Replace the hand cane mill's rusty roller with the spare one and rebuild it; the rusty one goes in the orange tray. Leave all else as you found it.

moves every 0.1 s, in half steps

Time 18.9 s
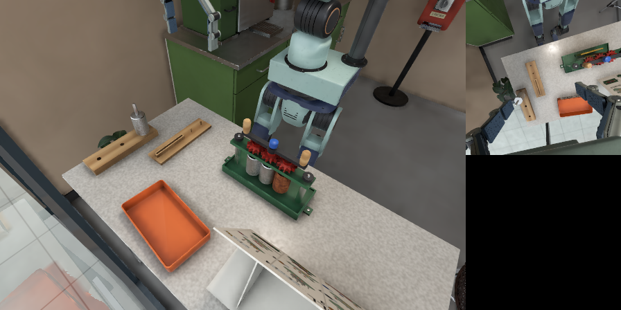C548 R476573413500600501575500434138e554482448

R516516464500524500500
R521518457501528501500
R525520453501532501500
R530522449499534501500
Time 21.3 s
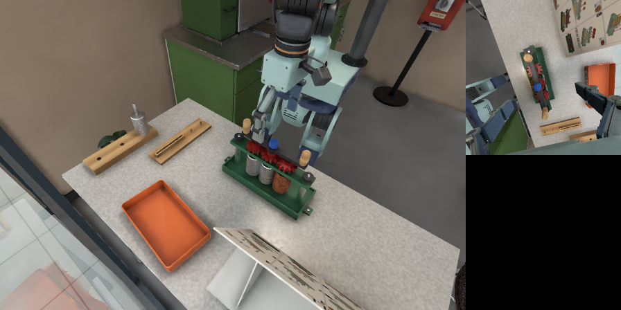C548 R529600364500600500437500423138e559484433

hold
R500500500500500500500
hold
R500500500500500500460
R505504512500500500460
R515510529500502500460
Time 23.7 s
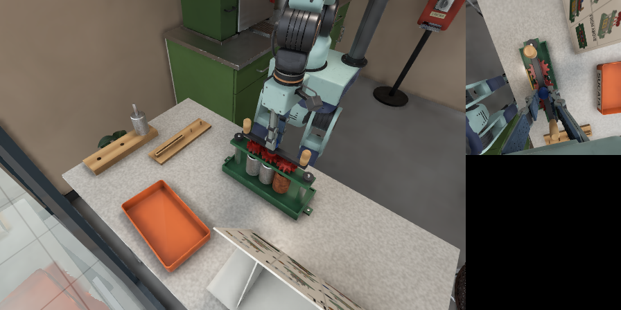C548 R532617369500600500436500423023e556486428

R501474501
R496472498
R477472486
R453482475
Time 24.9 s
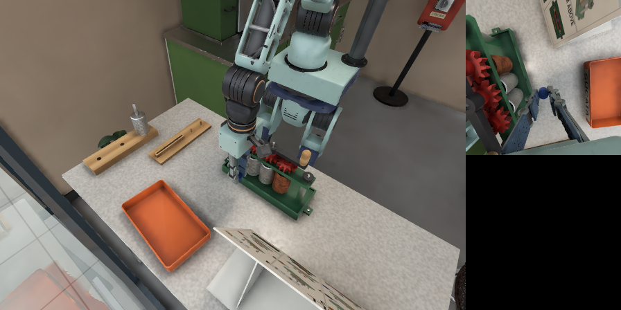C548 R508642356501600501436501423023e538505403

R493604495
R497592497
R500562500
R500536500
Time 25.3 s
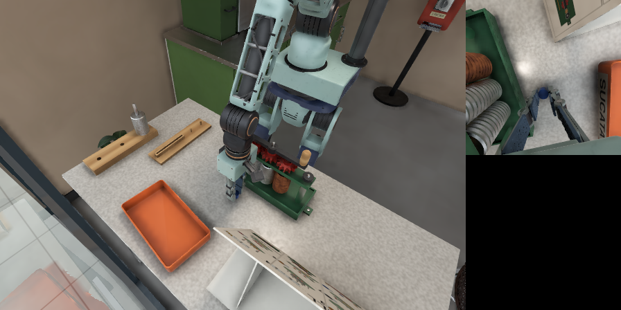C548 R507661355500600501436501423023e532517394

R500516500
hold
hold
R500502500500500500519
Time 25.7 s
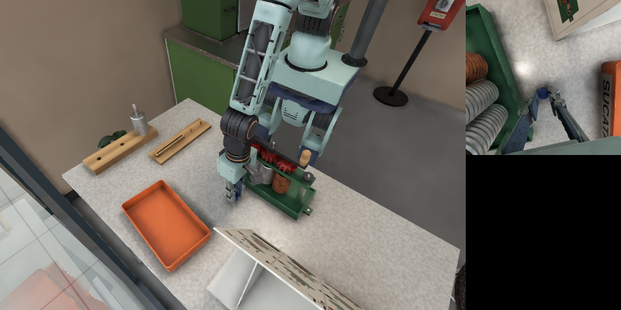C548 R507663355500600500436500423023e531518394

hold
hold
hold
hold
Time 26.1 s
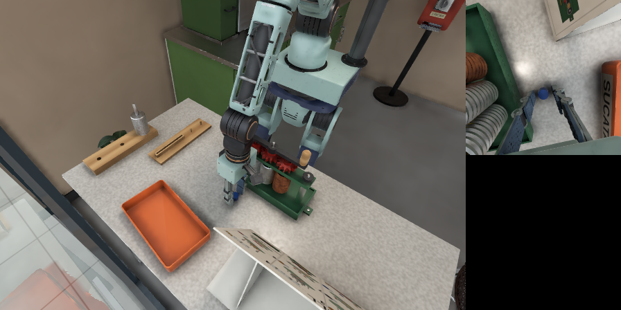C548 R507664355500600500436500423042e531518393

hold
R500486500
R500464500
R501438501500500500506
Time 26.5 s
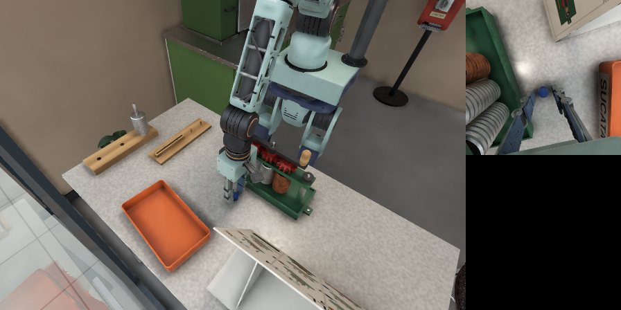C548 R507660355500600500436500423042e532515395

R504416502e519446542
R508402503
R508394506500500500500
R517394509
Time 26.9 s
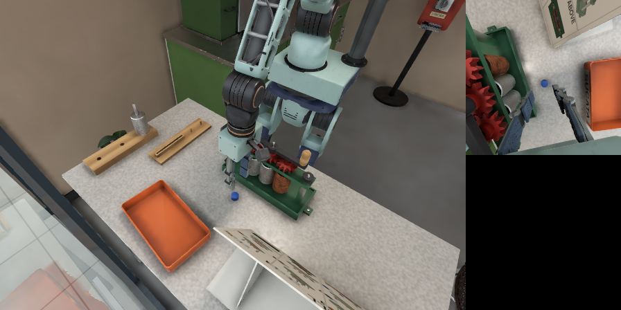C548 R508639356500600499436499423048e538503405

R523396514
R536400519
R547408525
R561424532
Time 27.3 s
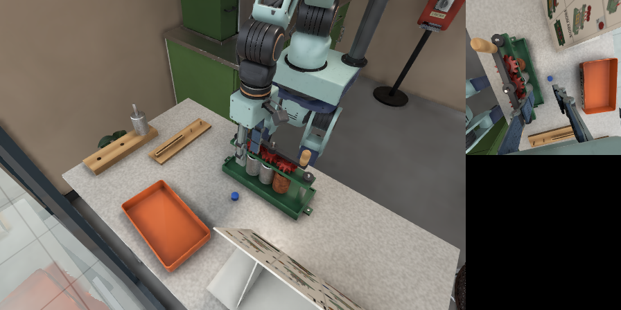C548 R515617360500600499436499423048e549491420

R577446541
R577478541501498499500
R558508531
R534520517
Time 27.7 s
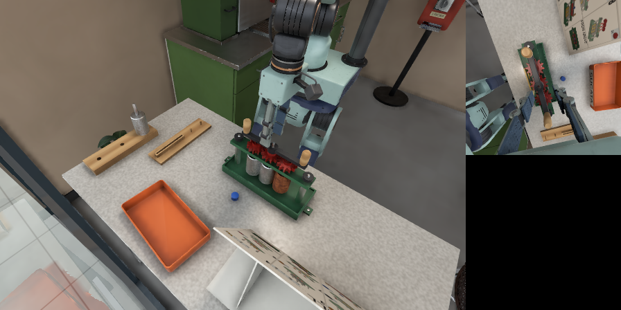C548 R530611368499600499437499423048e557485431

R515514508
hold
hold
hold
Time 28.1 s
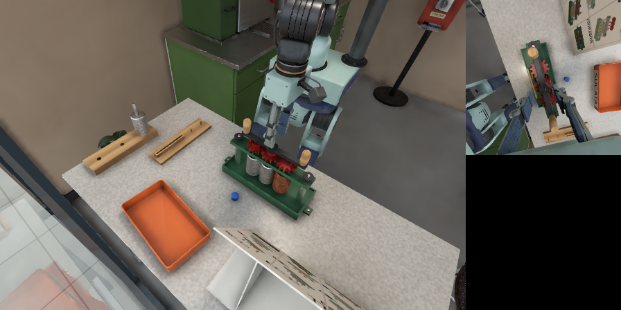C548 R532613369500600500437500423048e557485431

R499516499
R500532497
R500538497
R499536499
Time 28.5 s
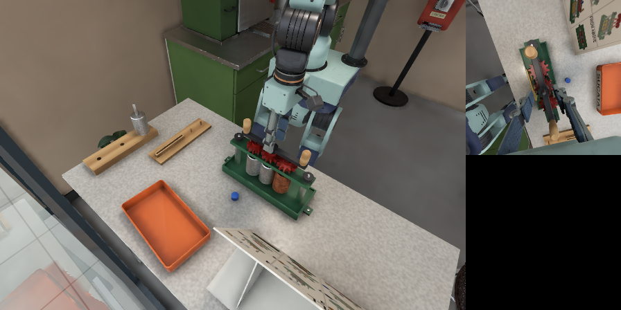C548 R532617369500600500437500423048e556486427

R499524501
R500512500
R500504500
hold
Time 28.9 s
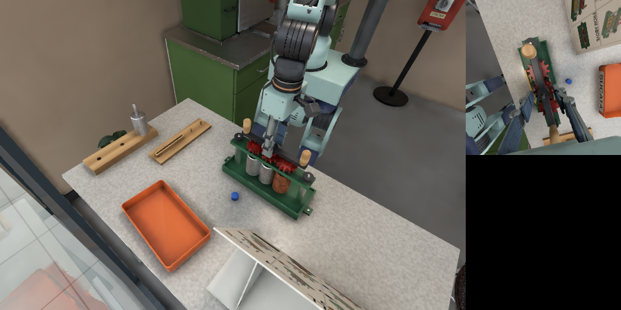C548 R532622368500600500437500423048e555487424

R500500500500498500460
R500500500500498500460
R500500500500500500460
R500500500500500500460
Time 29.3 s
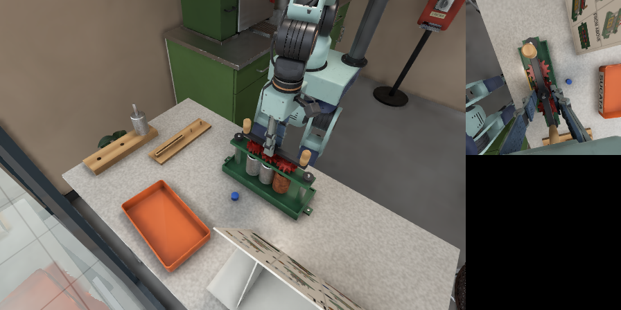C548 R532622368500600500437500422029e555487424

hold
hold
hold
hold
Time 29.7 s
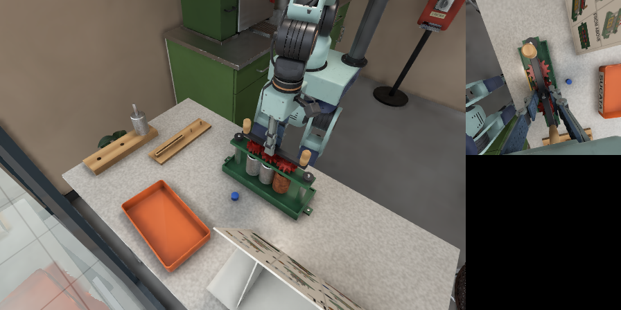C548 R532622368500600500437500422028e555487425

R500484500
R500466500
R501450501
R504448499
